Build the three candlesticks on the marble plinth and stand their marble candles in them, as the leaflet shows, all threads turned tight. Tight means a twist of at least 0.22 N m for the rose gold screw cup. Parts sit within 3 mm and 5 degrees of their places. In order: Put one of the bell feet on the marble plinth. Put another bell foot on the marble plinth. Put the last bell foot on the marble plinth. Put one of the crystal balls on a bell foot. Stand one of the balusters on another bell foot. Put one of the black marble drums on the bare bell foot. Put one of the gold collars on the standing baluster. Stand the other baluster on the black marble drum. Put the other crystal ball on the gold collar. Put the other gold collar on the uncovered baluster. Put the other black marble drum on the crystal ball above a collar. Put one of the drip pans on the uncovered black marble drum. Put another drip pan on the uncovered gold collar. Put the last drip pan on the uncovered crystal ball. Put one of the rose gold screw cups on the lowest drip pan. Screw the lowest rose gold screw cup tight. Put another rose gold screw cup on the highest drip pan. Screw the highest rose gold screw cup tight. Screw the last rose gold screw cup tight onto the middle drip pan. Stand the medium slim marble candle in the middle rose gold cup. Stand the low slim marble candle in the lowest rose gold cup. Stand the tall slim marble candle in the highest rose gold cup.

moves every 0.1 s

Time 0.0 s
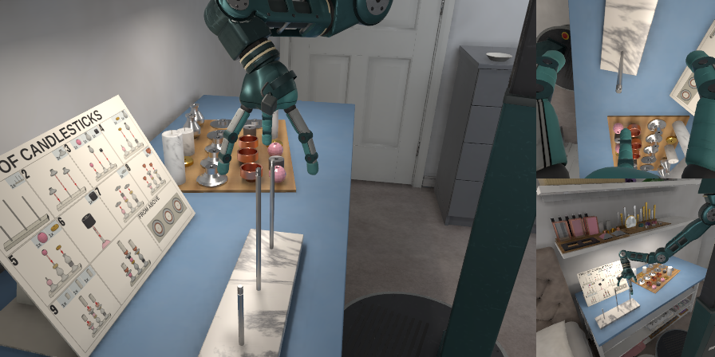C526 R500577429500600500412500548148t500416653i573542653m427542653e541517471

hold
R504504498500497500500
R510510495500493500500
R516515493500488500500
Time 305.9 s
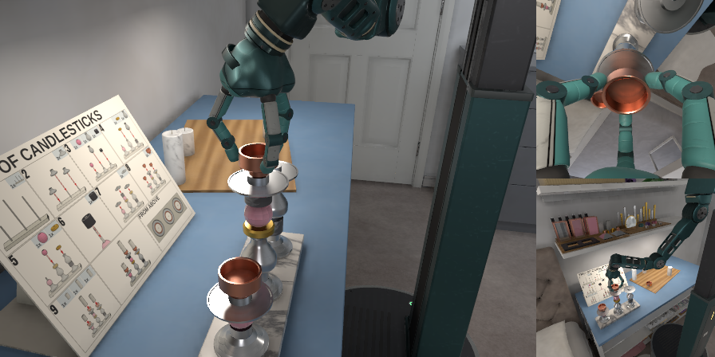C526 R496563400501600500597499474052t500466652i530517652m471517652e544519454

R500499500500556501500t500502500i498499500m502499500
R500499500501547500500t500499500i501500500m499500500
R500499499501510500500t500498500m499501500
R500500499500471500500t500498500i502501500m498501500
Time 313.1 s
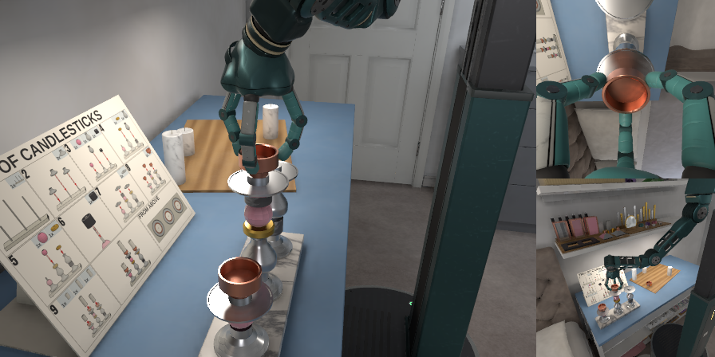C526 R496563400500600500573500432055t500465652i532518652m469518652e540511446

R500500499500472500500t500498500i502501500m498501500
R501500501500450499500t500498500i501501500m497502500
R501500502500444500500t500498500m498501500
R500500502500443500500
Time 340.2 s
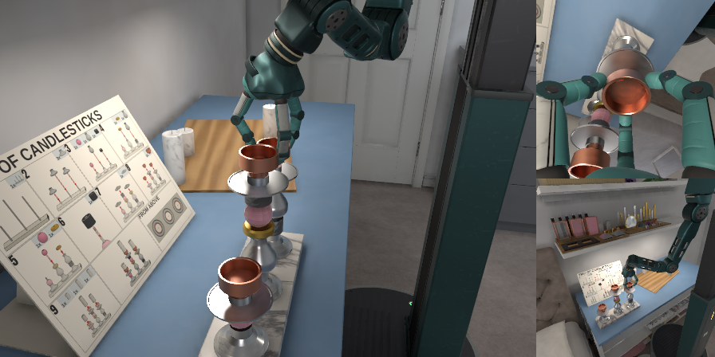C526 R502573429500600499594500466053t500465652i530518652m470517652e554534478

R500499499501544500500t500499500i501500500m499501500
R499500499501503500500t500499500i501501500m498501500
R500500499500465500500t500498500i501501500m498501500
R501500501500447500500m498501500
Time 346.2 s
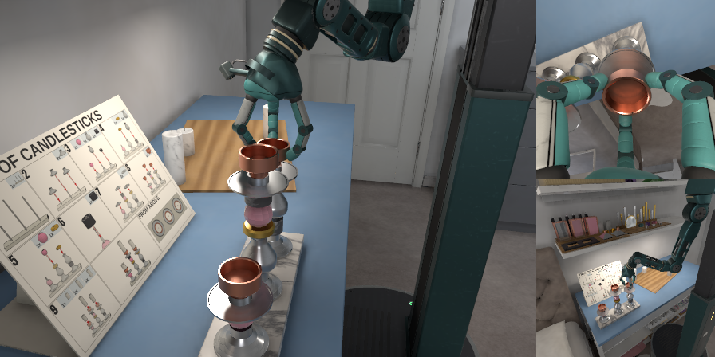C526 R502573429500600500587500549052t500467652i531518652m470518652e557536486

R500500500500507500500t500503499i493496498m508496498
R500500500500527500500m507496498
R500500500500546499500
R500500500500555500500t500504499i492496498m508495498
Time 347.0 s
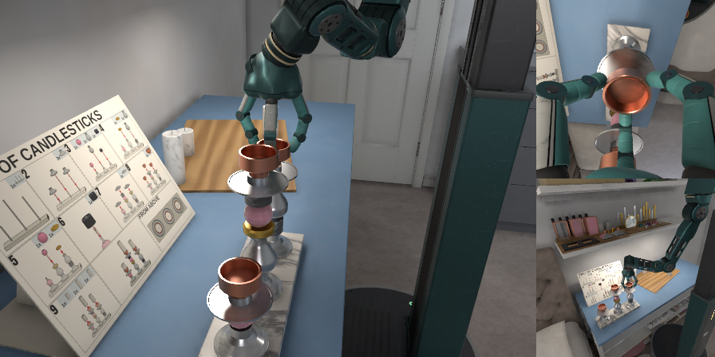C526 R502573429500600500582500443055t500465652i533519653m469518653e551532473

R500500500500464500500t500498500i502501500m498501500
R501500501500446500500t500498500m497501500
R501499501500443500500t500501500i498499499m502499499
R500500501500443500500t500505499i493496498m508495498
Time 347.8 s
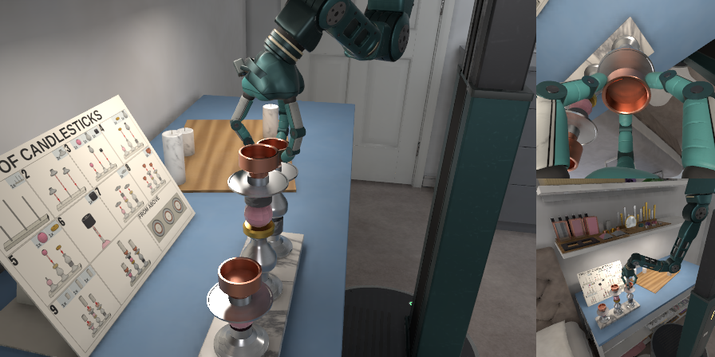C526 R502573429500600500600500506052t500466652i531518651m471517652e556535483

R500500500500557500500t500505499i493496499m507496498
R500500500500557500500t500501500i498499500m502499500
R500500500501543500500t500499500i501500500m499500500
R500500500501503500500t500499500i501501500m498501500
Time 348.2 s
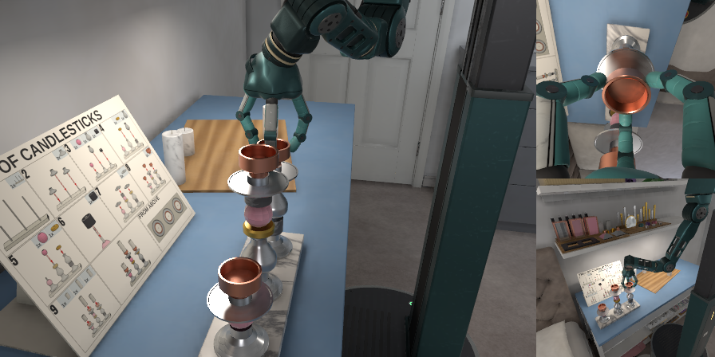C526 R502573429500600500582500443055t500465652i532518652m470518652e551532473

R500500500500464500500t500498500i502501500m498501500
R500500501500446500500m498501500
R500499501500443500500t500501500i499499500m501499500
R500500501500443500500t500505499i494496499m506496499
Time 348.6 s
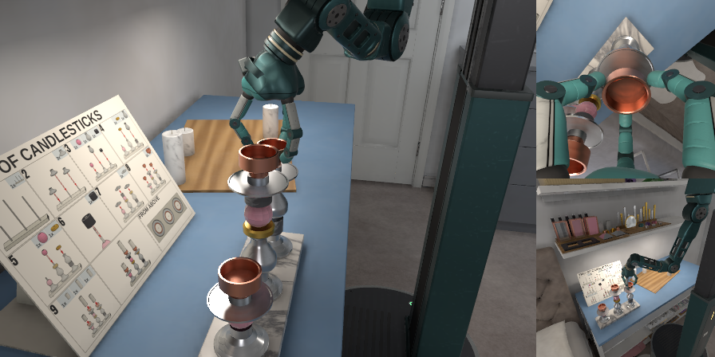C526 R502573429501600500599499515057t500464652i533519652m469518652e555535481

R499500500499457501500t500500501i500500501m500500501
R500500500499498501500i500500501m501500500
R500501500500536500500t500503500i495497499m506497499
R500501500500554500500t500508498i490494497m511494497
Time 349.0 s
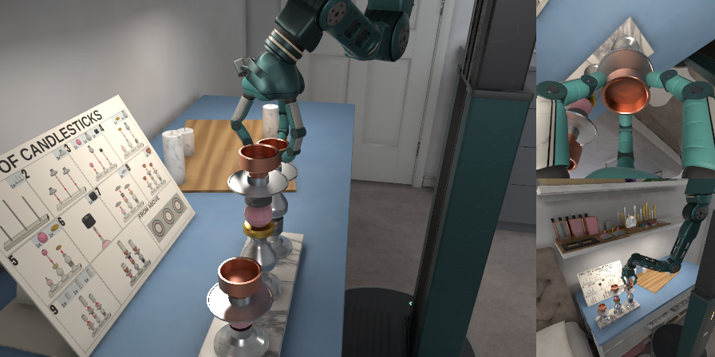C526 R502573429500600500600500507054t500465653i531518653m470518652e556535483

R499500499500557500500t500509497i489494496m511494496
R499499499500557500500t500504498i494496498m506497498
R499499499501543500500t500498500i500500499m499500500
R499499500501503500500t500495500i503502500m496503500
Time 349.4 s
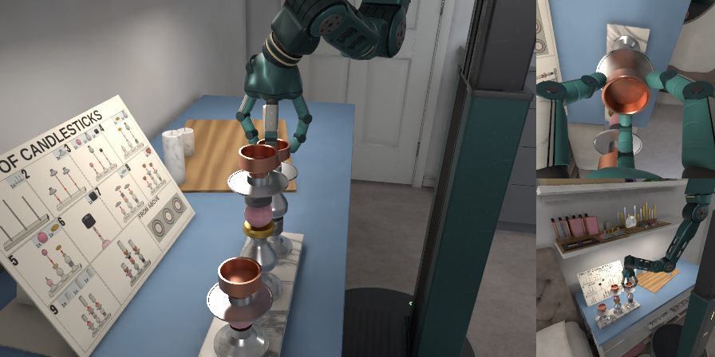C526 R502573429500600500583500444055t500464652i532519652m470517652e551532473

R500499500500465500500m495503500
R500499501500447500500t500496500i502501500
R500499501500443500500t500503500i497498500m502499500
R500500501500443500500t500503500m504498500
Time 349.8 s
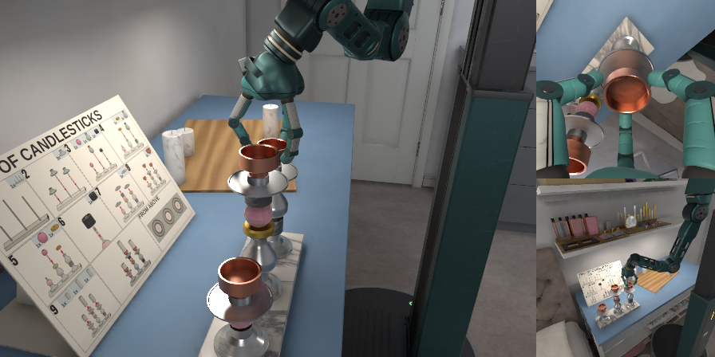C526 R502573429500600500599500515060t500462652i533519652m467519652e555535481

R500500501500457501500t500500501i500500501m500500501
R500500500500498501500t500500501i500500501m500500501
R500501500500536500500t500504499i495497499m505497499
R500501499500554500500t500510498i489494497m511494497
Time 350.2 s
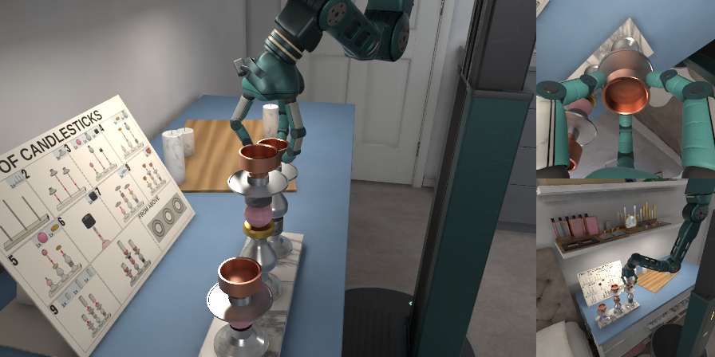C526 R502573429500600500600500506055t500464652i531518653m469518653e556535483

R500500499500557500500t500509497i489493496m512493496
R500499499500557500500t500504499i494497498m506497498
R499499500500543500500t500498500i500500499m499500500
R499499499500503500500t500495500i503502500m496502500
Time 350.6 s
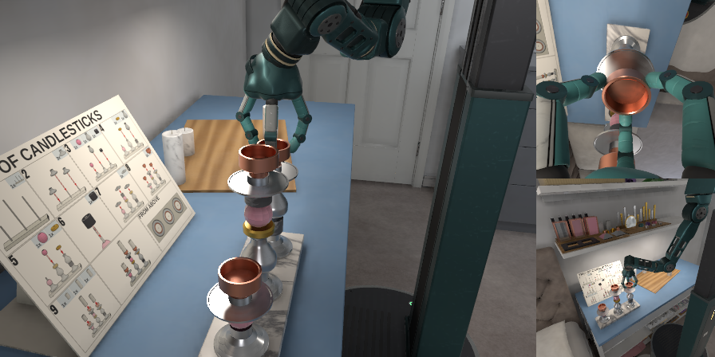C526 R502573429500600500583500444055t500465652i532518652m470518652e551532474

R500499499500465500500i503502500m496503500
R501499501500446500500i502501500
R500499502500443500500t500501500m500500501
R500500502500444500500t500504499i495497499m506497499
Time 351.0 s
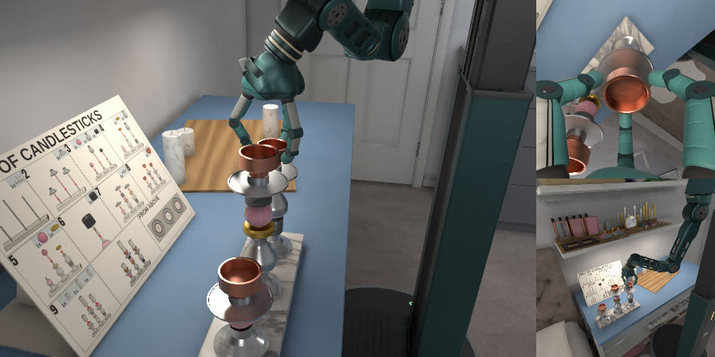C526 R502573429501600500599499515061t500461652i534520652m466519653e555535481

R499500501500458501500t500500501i500500501m501500500
R499501500500498501500t500503501i496498501m502499500
R500501500500535500500t500502500i497498500m505497499
R501500499500553500500t500507498i491495497m510494497
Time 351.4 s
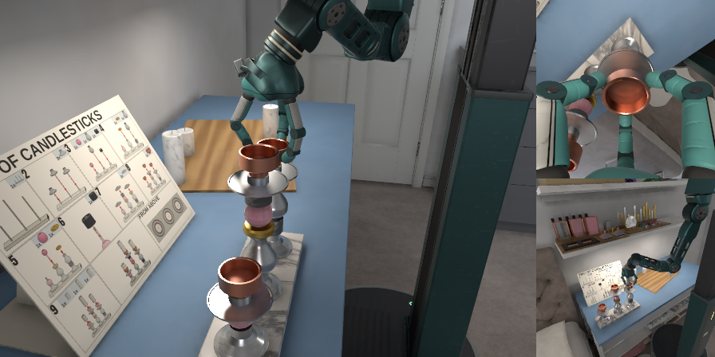C526 R502573429500600500600500507055t500464652i531518653m469518652e556535483

R500499499500557500500t500508498i490494497m512493497
R499499499500558500500t500504499i494497498m506496498
R499499499500544501500t500498500i500500499m499500500
R499499499501503501500t500495500i503502500m496502500
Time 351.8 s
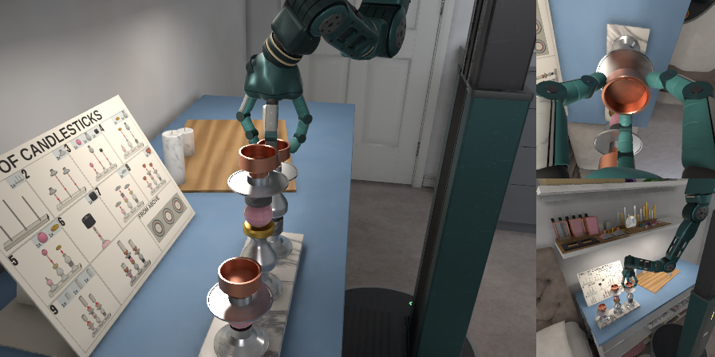C526 R502573429499600499582500443055t500464652i532519652m470517652e551532474

R500499500501464500500i503502500m495503500
R500499501500446499500t500497500
R500500502500444500500t500503500m502499500
R500500501500444500500i496498499m505497499
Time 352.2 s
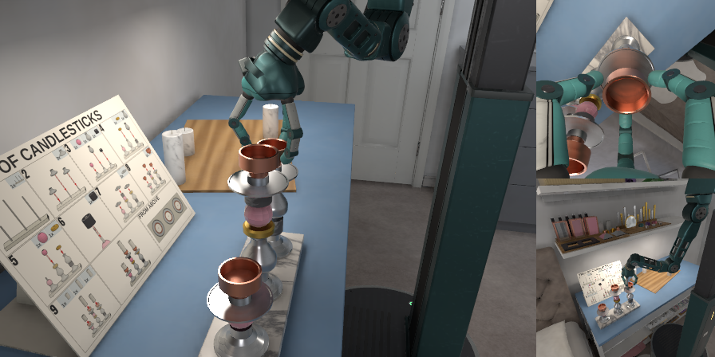C526 R502573429500600500599500515060t500462652i534520652m467519652e555535481

R500500500500457500500t500500501i500500501m500500501
R499500500499498500500t500499500i499500500m500500501
R500500500500536500500t500504499i496498499m504498499
R500500500500554500500t500509498i490494497m511494497
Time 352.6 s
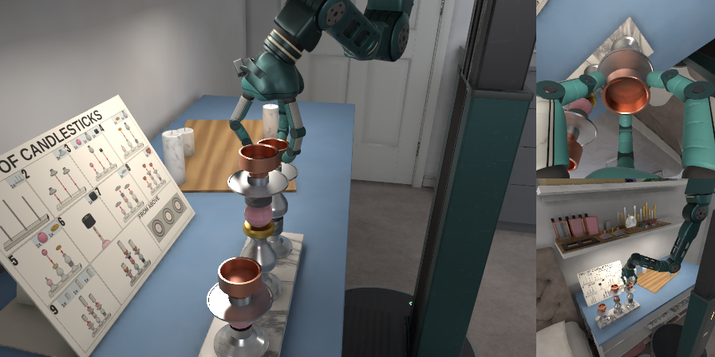C526 R502573429501600500600499506055t500464652i532518652m469518652e556535483

R500500499500557501500t500509498i490494497m511493496
R500500500501557501500t500504499i495497499m506497498
R500499500501543500500t500498500i500500501m499501500
R500500500500503500500t500495501i503502501m496503501
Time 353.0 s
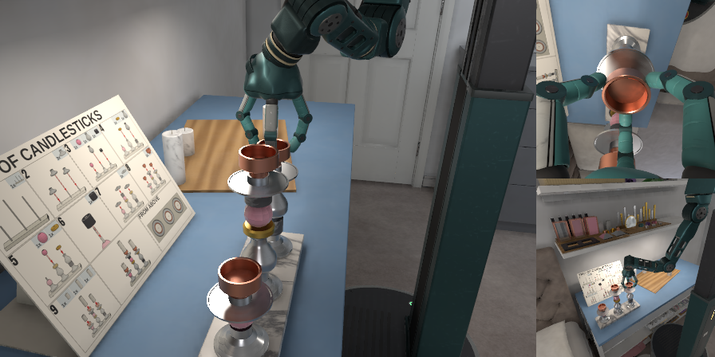C526 R502573429500600500582500443055t500464652i532518652m470517652e551532473

R500500500500464500500i503502501m495503501
R500500501500446500500
R500499501500443500500t500501500i499500500m501500500
R500500501500443500500t500505499i494497499m506496499
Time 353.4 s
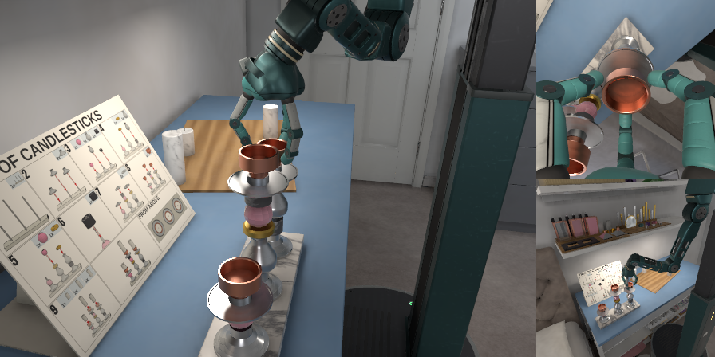C526 R502573429500600500599500515061t500462653i534519653m467519653e555535481

R499500500499451501500t500501500i499499500m501499500
R499500500499471501500t500502500i498499500m501499500
Rt500504499i494497498m506497498
Rt500509498i489493497m511493497
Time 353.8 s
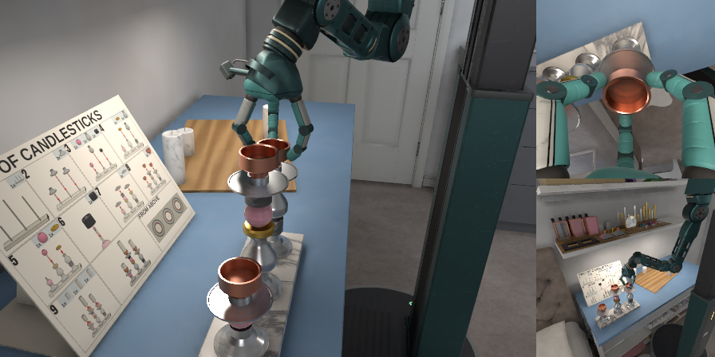C526 R502573429500600500587501549055t500466652i531518652m469518652e557536486

Rt500510497i487492496m513492496
R499499500500507500500t500506498i490494497m510494497
R500500500500527499500t500504499i492495498m508496498
R500500500500546499500t500503499i494496498m506496498
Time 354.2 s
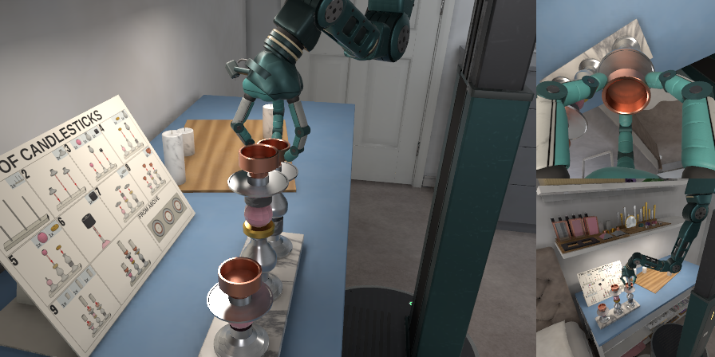C526 R502573429500600499597500526053t500466652i531518652m470518652e557536485

R500500500500555500500
R500500499501557500500t500502499i496498499m504498499
R500499499501557500500t500501500i499499500m501499500
R500499499500543500500t500499500i501500500m499500500
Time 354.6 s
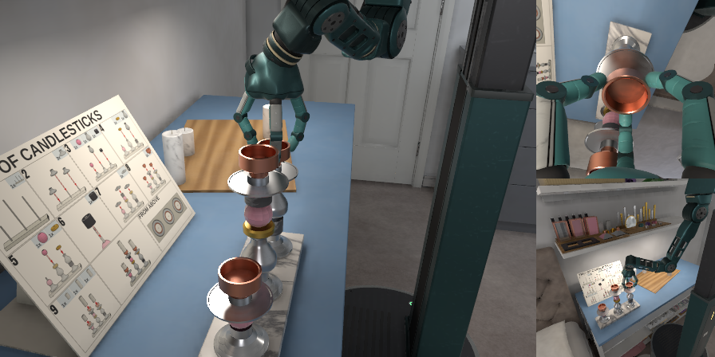C526 R502573429500600500586500448055t500465652i532518652m469518652e552532475

R499500500500502500500t500499500i501501500m499501500
R500500500500464500500t500498500i501501500m498501500
R501500501500446500500t500498500i501501500m498501500
R501499501500443500500t500501500i498499500m501499500
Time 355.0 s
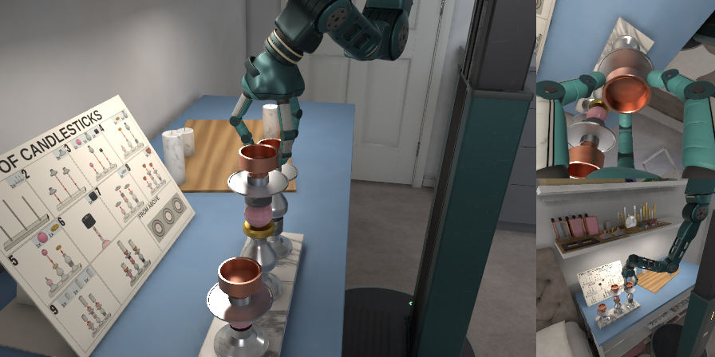C526 R502573429500600500600500495059t500463652i533519653m468519652e554534479

R500500501500444500500t500505499i493496498m507496498
R499500500500457501500t500509498i489493497m512493497
R499500500500498501500t500510497i488493496m513493496
R499500500500536500500t500508498
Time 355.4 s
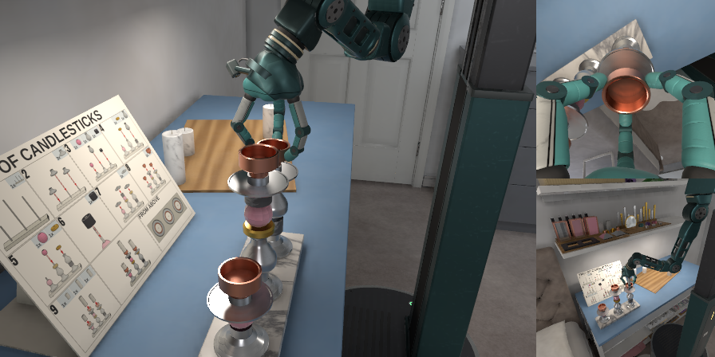C526 R502573429500600500597500526052t500466652i530518652m470517652e556536485

R499500500500554500500
R500500500500557500500t500505499i493496498m508496498
R500500500500557500500t500501500i498499500m502499500
R499500500500543500500t500499500i501500500m499500500
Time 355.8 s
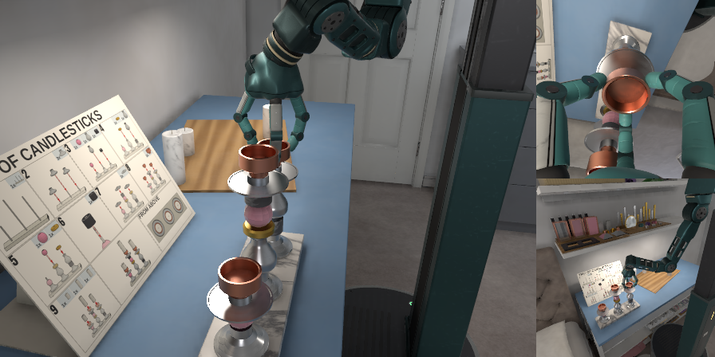C526 R502573429500600499586500449054t500466652i531518652m470517652e552533475

R500500500501503500500t500499500i501501500m498501500
R500500500501465500500t500498500i501501500m498501500
R501500501500446500500t500498500m498501500
R500500501500443500500t500501500i499499500m501500500
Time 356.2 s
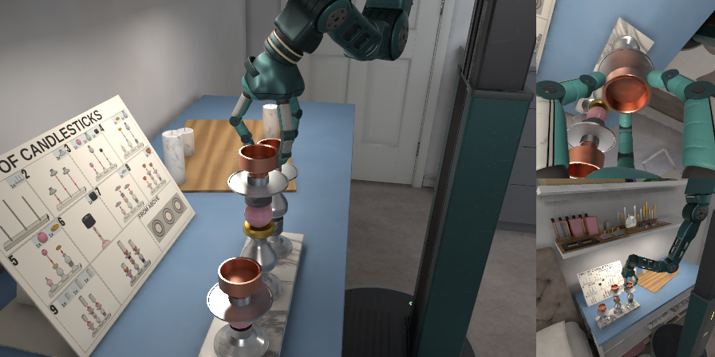C526 R502573429500600500600500495058t500463652i533519652m468518652e554534479

R500500501500444500500t500505500i494496499m506496499
R499500500499458501500t500509498i489494497m511493497
R500500500499498501500t500510497i488493496m513493496
R500500500500536500500t500507498i490494497m511494497
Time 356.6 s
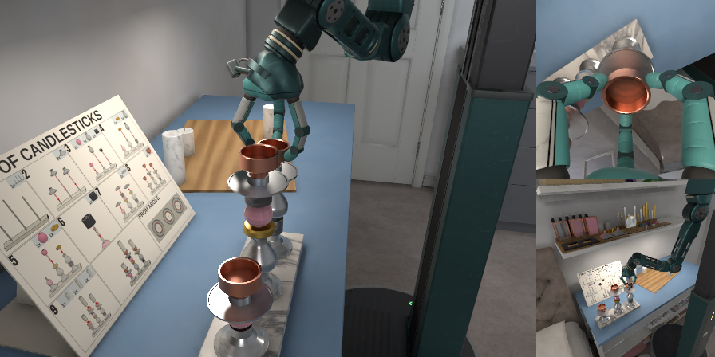C526 R502573429500600500597500526052t500466652i531518652m470517652e557536485

R500500500500554499500t500505499i492495498m509495498
R500500500500557500500t500503499i495497499m506497499
R500500500501557500500t500501500i499499500m501499500
R500500500501543500500t500499500i501500500m499500500
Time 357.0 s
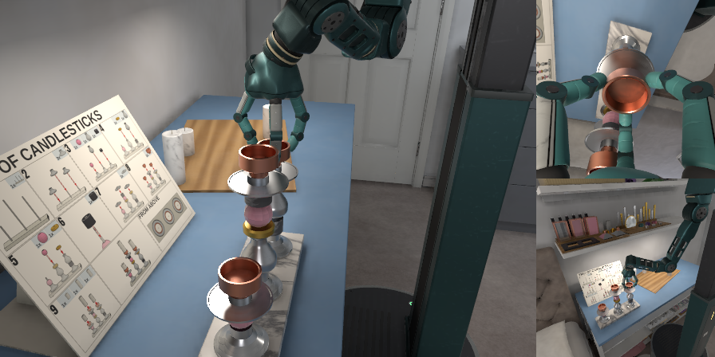C526 R502573429500600499586500449054t500466652i531518652m470517652e552533475

R500500500501503500500t500499500i501501500m499501500
R500500500500465500500t500498500i501501500m498501500
R501500501500446500500t500498500i501501500m498501500
R500499501500443500500t500501500i498499500m502499500
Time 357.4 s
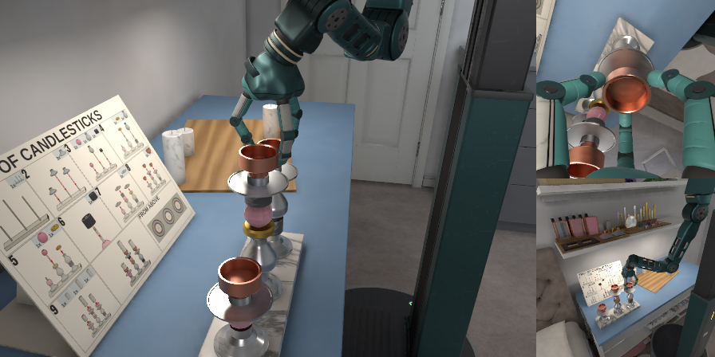C526 R502573429500600500600500495058t500463652i533519652m468518652e554534479

R500499501500443500500t500506499i493496498m507496498
R499500500500457501500t500510498i488493497m512493497
R499501500500498501500t500510497i488493496m513493496
R500501500500536500500t500508498i490494497m512493496
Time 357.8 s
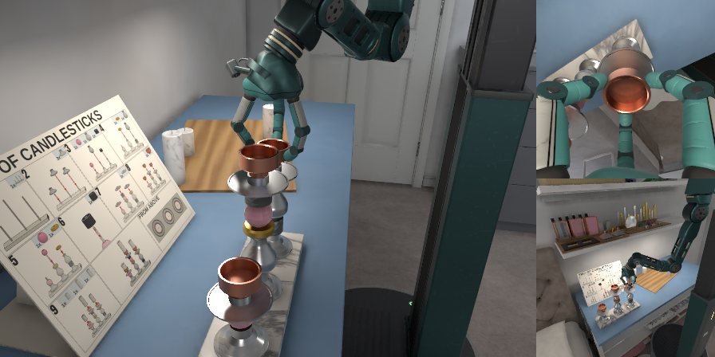C526 R502573429500600500597500526052t500466652i531518652m471517652e556536485

R500500500500554500500t500506498i492495498m509495497
R500500500500557500500t500504499i495497499m506497498
R500500500500557500500t500501500i499499500m501499500
R500500500500544500500t500499500i501500500m499500500
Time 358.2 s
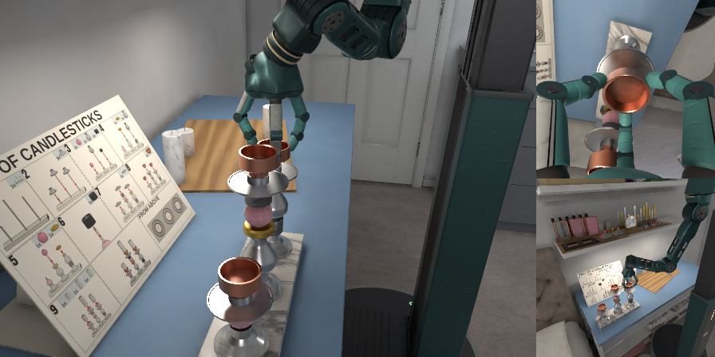C526 R502573429500600499586500449054t500466652i532518652m470517652e552533475

R500500500501503500500t500499500i501501500m499501500
R500500500501464500500t500498500i501501500m498501500
R501500501500446500500t500498500i501501500m497501500
R500500501500443500500t500501500i499499500m501499500
